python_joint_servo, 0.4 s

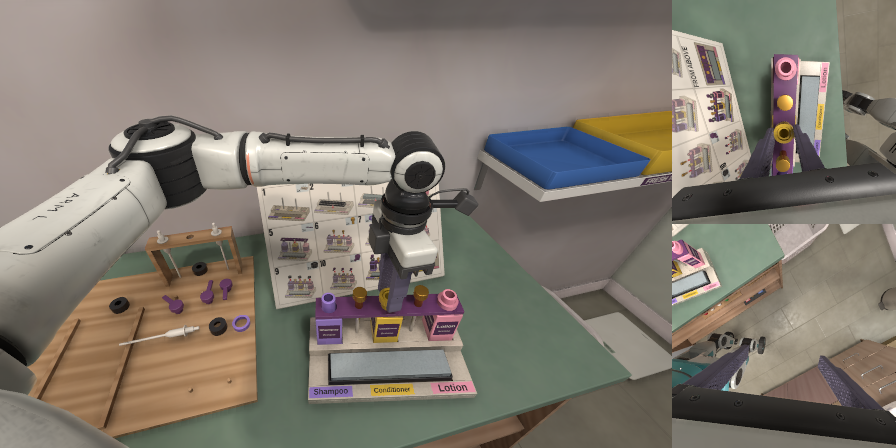R joints 16 117 11 111 -55 105 -156, 297 -412 387, 0 0 -100, 0 -100 0, 128. L joints 91 26 -91 90 90 -89 13, 486 96 155, 0 0 -100, -78 -62 0, 35. Torso joints 391. Base. Head 26 38. Camera 148 38 573, 71 34 -62, 44 -90 0
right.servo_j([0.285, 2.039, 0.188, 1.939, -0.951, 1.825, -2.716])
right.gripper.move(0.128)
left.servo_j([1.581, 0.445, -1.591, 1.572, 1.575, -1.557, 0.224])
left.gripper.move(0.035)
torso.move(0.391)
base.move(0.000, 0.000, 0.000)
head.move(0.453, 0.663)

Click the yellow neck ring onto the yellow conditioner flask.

left.servo_j([1.564, 0.445, -1.598, 1.571, 1.561, -1.544, 0.223])
left.gripper.move(0.021)
